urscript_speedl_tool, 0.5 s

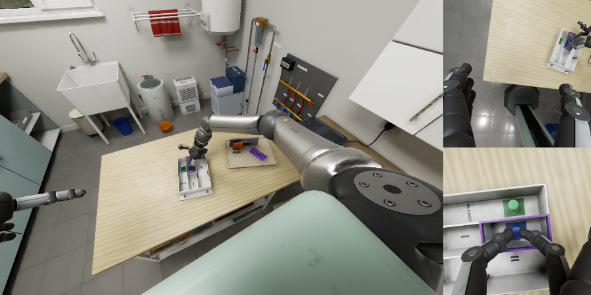R -178 722 493, -41 91 -4, -17 -3 98, 6, tips 0 -14 145, 23 102 129, 0 9 147, -23 102 129. L -412 358 111, -7 92 38, 88 -12 46, 126, tips 0 76 145, 23 -74 147, 0 -74 147, -23 -74 147. Base. Head -28 50. Camera 783, 0 77 64, 100 0 0

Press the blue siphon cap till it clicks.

speedl(in_tool([-0.009, -0.001, 0.018, 0.00, 0.00, 0.00]), a=5) # right
rq_move(255) # right
set_thumb([0.000, 0.011, 0.000]) # right
set_index([0.000, 0.000, 0.000]) # right
set_middle([0.000, -0.003, 0.000]) # right
set_ring([0.000, 0.000, 0.000]) # right
speedl(in_tool([-0.001, 0.000, -0.001, 0.00, 0.00, 0.00]), a=5) # left
rq_move(0) # left
set_thumb([0.000, 0.000, 0.000]) # left
set_index([0.000, 0.000, 0.000]) # left
set_middle([0.000, 0.000, 0.000]) # left
set_ring([0.000, 0.000, 0.000]) # left
set_base([0.000, 0.000, 0.000])
set_head([0.00, 0.00])
